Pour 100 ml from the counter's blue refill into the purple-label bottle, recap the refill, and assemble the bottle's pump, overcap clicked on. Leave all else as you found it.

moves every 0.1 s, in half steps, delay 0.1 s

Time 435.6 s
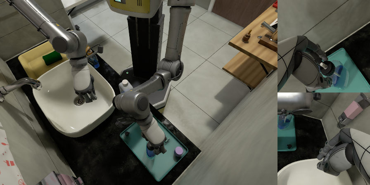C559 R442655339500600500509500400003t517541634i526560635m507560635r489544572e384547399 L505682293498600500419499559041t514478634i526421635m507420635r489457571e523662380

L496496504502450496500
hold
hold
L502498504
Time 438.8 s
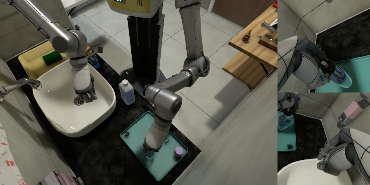C559 R442655339500600500509500400003t517541634i526560635m507560635r489544571e383547398 L504683293501600499552500585025t515469633i526424635m506433633r489453560e565661382

L502516506504604502500t500476492e535434446
L502516506504604502500t500476492e507436440
L502514506504590502500t500475492e487446443
L502514506502552502500t500474491
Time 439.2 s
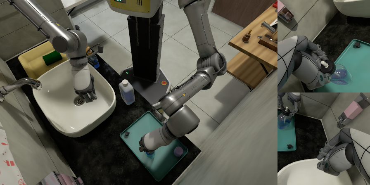C559 R442655339500600500509500400003t517541634i526560635m507560635r489544572e383547398 L504683293501600499596500526025t515469633i526424635m506432633r489453560e574647370

L502514506t500474491
Lt502473491i498517496m500509497
Lt503472490i498518495
Lt502473491i497517496
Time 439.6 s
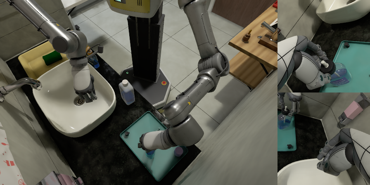C559 R442655339500600500509500400003t517541634i526560635m507560635r489544572e383547398 L504683293499600499600501504025t515469633i527424635m506433633r489453560e573643366

L502510504502500498500t501487497i498508499m500504499
L502500504t500501500i499500500m500499500
L500498504
Li500499500m500499500
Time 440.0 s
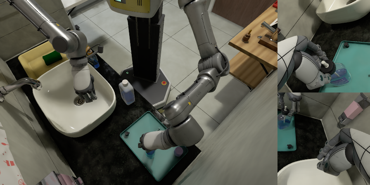C559 R442655339500600501509501400003t517541634i526560635m507560635r489544572e383547398 L504682293500600500600500504028t515471633i526423636m506432633r489453560e573643366

Lt500500499m500499500
L500498506t500501500i500498500m500498500
L497498510500490500500t499505500i500495500m500494501r500501501
L495498514500476500500t499506501m500490502r500502505
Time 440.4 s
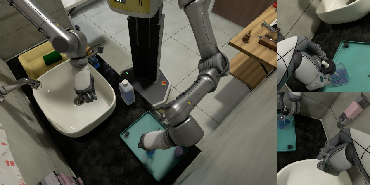C559 R442655339500600500509500400003t517541634i526560635m507560635r489544571e383547399 L504682294500600500600500505031t515472633i526421636m506430633r489453560e574644367

L495498514500450500500i500498500m501491502r500503507
L497498510500420498500i500502500m501495501r500503507
L500498506500402500500m501499500r500501506e483564557
L498498504498396500500i500503499
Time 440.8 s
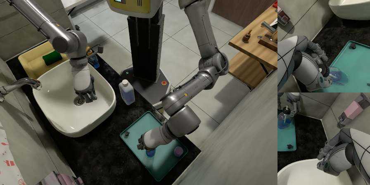C559 R442655339500600501509501400003t517541634i526560635m507560635r489544572e383547399 L504683295501600501592499539042t514478634i526418636m507420635r489456567e576649373

L496500502498396500500
L496500502498396498500i500501500r500500501
L498500502498396498500
L498498504498394496500
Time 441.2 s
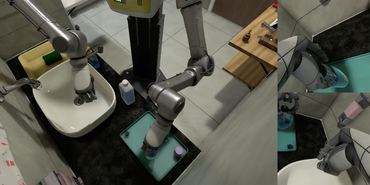C559 R442655339500600501509501400003t517541634i526560635m507560635r489544571e383547398 L504683295499600501533499595041t514478634i526421635m507420635r489456571e560665385

L496498504498394496500
L496498504500396496500
L496498502500396496500
L498498502500396496500
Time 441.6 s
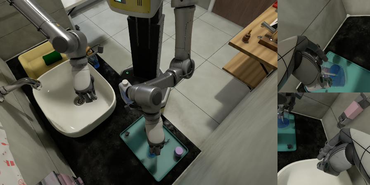C559 R442655339500600500509500400003t517541634i526560635m507560635r489544572e384547398 L504683295498600500459499591041t514478634i526421636m507420635r489456571e537667385

L498498502500396496500e396464465
L498496502500396496500
L498496504500422496500e407458473
L496498504502462496500
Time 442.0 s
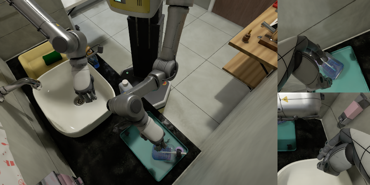C559 R442655339500600501509500400003t517541634i526560635m507560635r489544571e384547398 L504682295499600499408499539041t514478634i526421636m507421635r489456571e517660380

hold
hold
hold
hold
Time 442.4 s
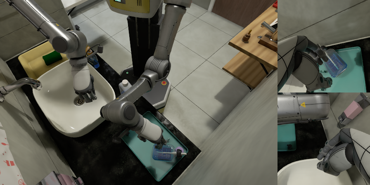C559 R442655339500600500509500400003t517541634i526560635m507560635r489544572e383547399 L504683295500600500405500531041t514478634i526421636m507421635r489456571e515659379

L500498502t500499500i500503500m500501500
Lt501495500i500506500m500505500
Lt501492501m500508501
Lt502490501i500506500m500510501
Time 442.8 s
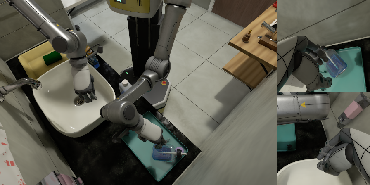C559 R442655339500600500509500400003t517541634i526560635m507560635r489544571e383547399 L504683295500600500405500531035t514476634i526425636m507423635r489456571e515659379

Lt501496500i500506500m500505500
Lt501496500m500504500
Lt500496499i499503499m499503499
Lt501491498i499503499m499505499r500500498
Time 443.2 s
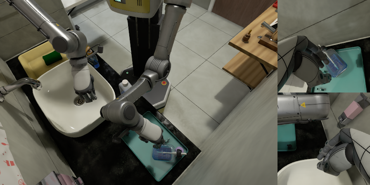C559 R442655339500600500509500400003t517541634i526560635m507560635r489544571e383547399 L504683295500600500405500531021t515468634i526432636m507431636r489456571e515659379

Lt500499500i500501500m500501500r500500501
Li500499500m500499500r500500501
Lt499504501i500498501
L500502502
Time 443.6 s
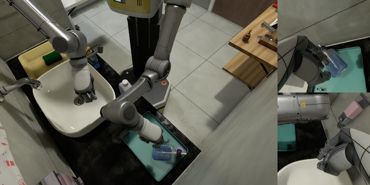C559 R442655339500600500509500400003t517541634i526560635m507560635r489544571e383547399 L504683295500600500405500531017t516466634i525433635m507433635r489456571e515659379

L500506502500504500500m500499500
L500510504500518500500
L502508502500536500500
L504504502500566502500
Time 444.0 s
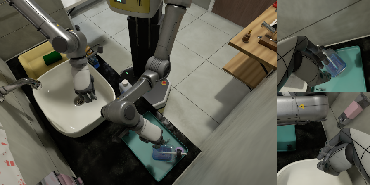C559 R442655339500600501509500400003t517541634i526560635m507560635r489544572e383547399 L503684296501600501408500539019t516467634i525431636m507432635r489456571e518662381

L502500502500594502500
L502498502498606502500e607534528
L502498502498608502500e621520516
L502500504500608502500
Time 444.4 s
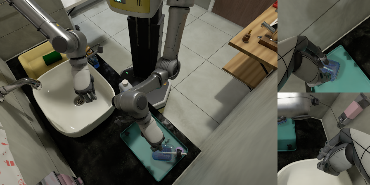C559 R442655339500600500509500400003t517541634i526560635m507560635r489544572e383547398 L504685295501600500452500587019t516467634i525431636m507432635r489456571e538668387

L500500504500608502500
L500500502500608502500e611480492
L500500502500608504500
L502502502502608504500
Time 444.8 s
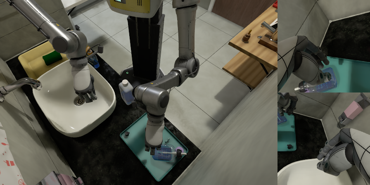C559 R442655339500600500509500400003t517541634i526560635m507560635r489544572e383547398 L504686295502600500527499596019t516467634i525431636m507432635r489456571e561665386

L502502502502604504500
L502500500500588504500
L500500500500574504500
L500498502502566504500
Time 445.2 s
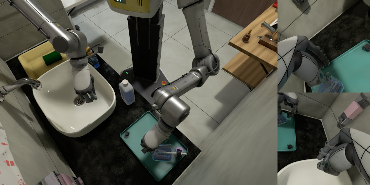C559 R442655339500600500509500400003t517541634i526560635m507560635r489544572e383547398 L504687296502600499579499562019t516467634i525431636m507432635r489456571e573656379

L500496502502564504500
L500494502502564502500e488460453
L498494502502558502500
L498494502502536502500
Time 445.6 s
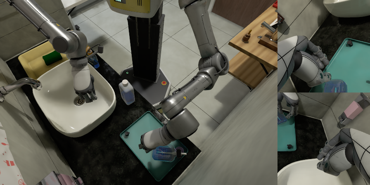C559 R442655339500600500509500400003t517541634i526560635m507560635r489544572e383547398 L504687296501600499598499519019t516467634i525431636m507432635r489456571e575647371

hold
L500496502
hold
hold
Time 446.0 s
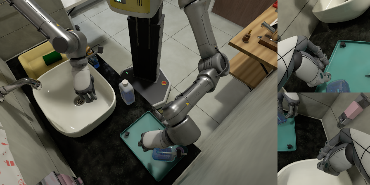C559 R442655339500600501509500400003t517541634i526560635m507560635r489544572e383547399 L504687296500600500600500503019t516467634i525431636m507432635r489456571e574645368

Lt499506501i501493501m500497501r500501501
Lt497519503i501478503m500485503r500502516
Lt495533501i500468502m500469503r498488543
Lt494536497i499468498m500466500r497455557
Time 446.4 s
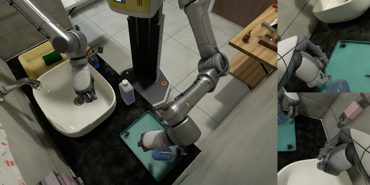C559 R442655339500600501509500400003t517541634i526560635m507560635r489544572e383547399 L504687295500600500600500503043t514479637i526417639m507423637r489459581e573645368

Lt496526496i499477496r499430541
Lt498513497m500484497r500442516
Lr502475500
Lr501491499
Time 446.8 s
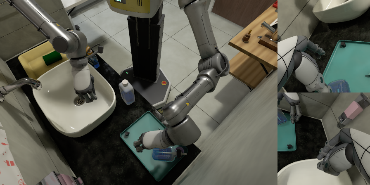C559 R442655339500600501509500400003t517541634i526560635m507560635r489544571e383547399 L504687295500600500600500503104t509510633i525390636m507391636r487391632e573645368

R498498504498500500500 L500496502500498500500
R496498508496498498500 L502494502502488500500
R491498512496496498500 L506490500504476500500
R485500517492494494500 L512484497508462500500
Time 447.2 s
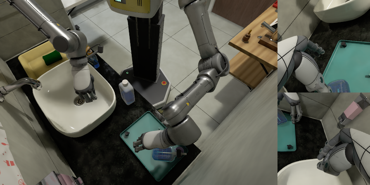C559 R442655339501600499509499400003t517541634i526560635m507560635r489544571e381548400 L504687295499600501600500509104t509510633i525389635m507388635r488387632e574645369

R483500523490492491500 L518482495512450503500
R479500525488492491500 L522484493514444505500
R479498525488490491500 L526488493512442507500
R479500525488490491500 L528490493512442507500
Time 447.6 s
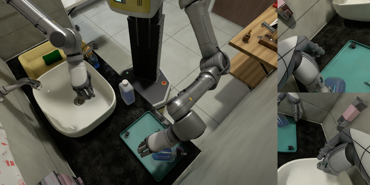C559 R438655343507599492515491401003t517541634i526560635m507560635r489544572e371551405 L508683294495599509590500544104t509510633i525389635m507388635r488387632e578648374

R481500523488492491500 L528494493510442507500
R483500519490494491500 L530496494510442509500
R487498515492494494500 L530496494509442511500
R493498512 L530498496507442510500e486536535
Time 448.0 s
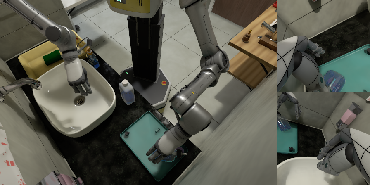C559 R435655347513598486520483403003t517541634i526560635m507560635r489544572e362556412 L514682292484598513563500577104t509510633i525389635m507388635r488387632e580654381

L530500496505442510500
L528504495503442512500
R500500502 L526504495503446512500
L518504499502458508500
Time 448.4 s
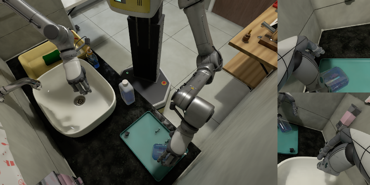C559 R434655347514598485521482404003t517541634i526560635m507560635r489544572e361557412 L520683290472596509530500595104t509510633i525389635m507388635r488387632e577660387

L510504501502472504500
L504502502500486502500
hold
hold
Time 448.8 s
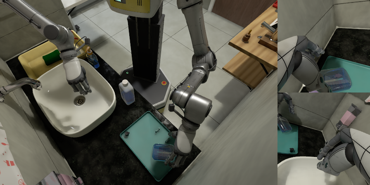C559 R434655347514598485521482404003t517541634i526560635m507560635r489544572e362557412 L522684290466594503508500600104t509510633i525389635m507388635r488387632e574664392

L498500502t500498501i500499500
L498508502500502500500t501495501i500503500m500504500r500504500
L498516502500504500500t500494501i499502500m500501500r500505500
L500530500500508500500t500481503i499509502m500505500
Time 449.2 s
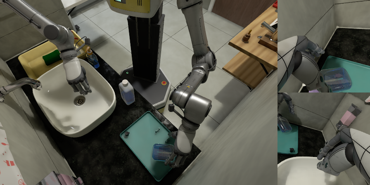C559 R434655347514598485521482404003t517541634i526560635m507560635r489544572e362557412 L522685290466594503509500600101t509507634i525391635m507390635r488389632e574665392

L500542500500510502500t500501500i500501500m500502500r500500499
L500546500500510502500t499502499i500503500r500501500
L500546500500510502500t499490501i500509501m500506501
L500540500500508502500t499503499i500499500m500501500
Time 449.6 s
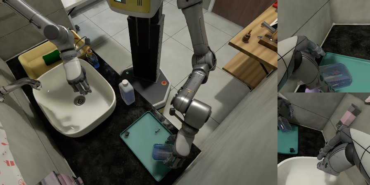C559 R435655347514598485521482404003t517541634i526560635m507560635r489544572e362557412 L522694289465594506516499599093t510503635i525395636m507392635r488391631e574665393

L500536500500506502500i500496500m500499500
L500528502i500493498
L500522502498500500500
L500516502i500499499
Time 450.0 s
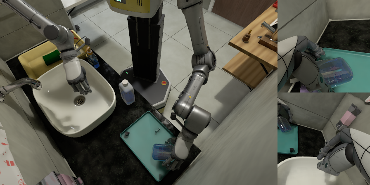C559 R435655347514598485521482404003t517541634i526560635m507560635r489544572e362557412 L522701289465593508520499598095t510504634i525393636m507393636r488392632e574665393

L498510502
hold
L500500502
hold
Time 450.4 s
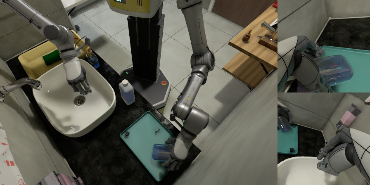C559 R434655347514598485521482404003t517541634i526560635m507560635r489544572e362557412 L522704289465593507519500598097t509505634i525392635m507392636r488392632e573666394

hold
Li500503501m500501500r500501500
Lt501496500i500507501m500505500r500504500
Lt501493500i500510500m500508500r500508500
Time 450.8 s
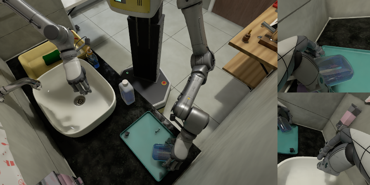C559 R434655347514598485521482404003t517541634i526560635m507560635r489544572e362557412 L522704289465593507519500598096t509505634i525394636m507393635r488393632e573666394

Lt502490500i500510500m500510500r500510500
Lt502491500i500509500m500511500r500511500
Lt501491500i500504500m500505500r500504500
Lt500502500i500499500m500505500r500504500
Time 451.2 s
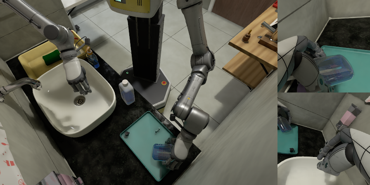C559 R434655347514598485521482404003t517541634i526560635m507560635r489544572e362557412 L522704289465593507519500598074t511495634i525405636m507405636r488405632e573666394

Lt500494500i500503500m500501500r500504500
Lt500486500i500508500m500503499
Lt501477499i499512500m500505499
Lt501479499
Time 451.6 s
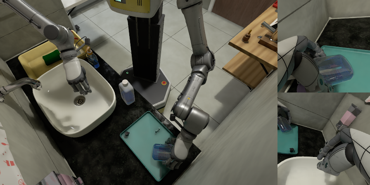C559 R434655347514598485521482404003t517541634i526560635m507560635r489544572e362557412 L522704289465593507519500598072t511494634i525406636m507406635r489408632e573666394

Lt501478498i499513499m500508499r500503500
Lt501479498
Lt501479498i499514499
Lt501478498r500503499
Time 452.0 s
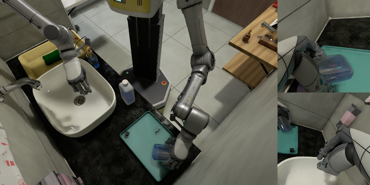C559 R434655347514598485521482404003t517541634i526560635m507560635r489544572e362557412 L522704289465593507519500598071t511493634i525406635m507406635r488410632e573666394

L500496502500500498500t501478499i499513500
L496490504500500494500t500478499
L492484504499500486500t500478499
L488476505497498476500t500478498
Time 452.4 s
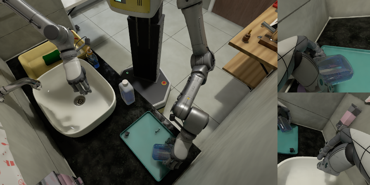C559 R435655347514598485521482404003t517541634i526560635m507560635r489544572e362557412 L522703289468594507519499598071t511493634i525406636m507406635r488411631e572666393

L484470505498496470500t500478498
L480470507498496468500t500478498
L478472507496498466500t500478498
L478478507496498466500t500478498
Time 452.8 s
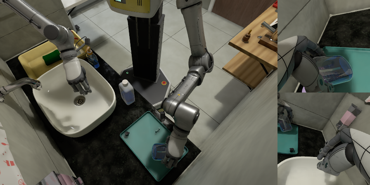C559 R434655347514598485521482404003t517541634i526560635m507560635r489544572e362557412 L520698290488599505516497599071t511493634i525406636m507406635r488411631e568665389

L478484505498498466500t500478498
L476488505498496466500t500478498
L476488507498496466500t500478498
L476490507498498466500t500478498r501502500
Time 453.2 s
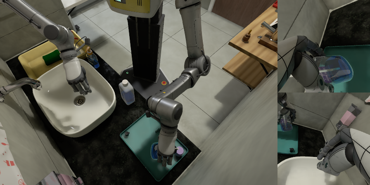C559 R434655347514598485521482404003t517541634i526560635m507560635r489544572e362557412 L517696290510599502514496599071t511493634i525406636m507406635r488411631e563664385

L474492507498498466500t500478499
L474496507498498466500t500478499
L474498505498496466500t500478498
L474500505498496466500t500478498
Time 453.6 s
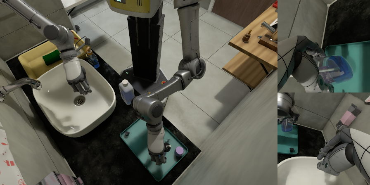C559 R434655347514598485521482404003t517541634i526560635m507560635r489544572e362557412 L512695291537593501510495599071t511493634i525406636m507406635r489411631e553662379

L474502505496498466500t500478498
L474504507496498466500t500478498
L474506507498496466500t500478498
L474508505498496466500t500478498
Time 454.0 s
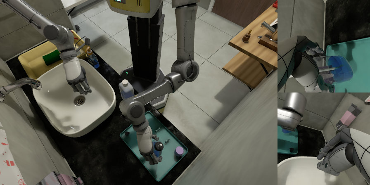C559 R434655347514598485521482404003t517541634i526560635m507560635r489544572e362557412 L507695292559581500506495600071t511493634i525406636m507406635r489411631e543660375

L474508505498498468500t500478499
L478508505497498474500t500478499
L486504503499498482500t500478499
Lt500478498
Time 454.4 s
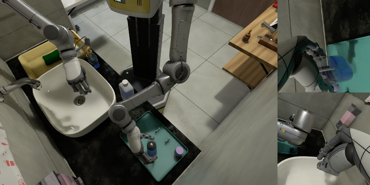C559 R434655347514598485521482404003t517541634i526560635m507560635r489544572e362557412 L503697292575566501503496600071t511493634i525406636m507406635r489411631e533658373

Lt500478498
L502498504500502500500t500478498
Lt500478498
L500498502t500478498
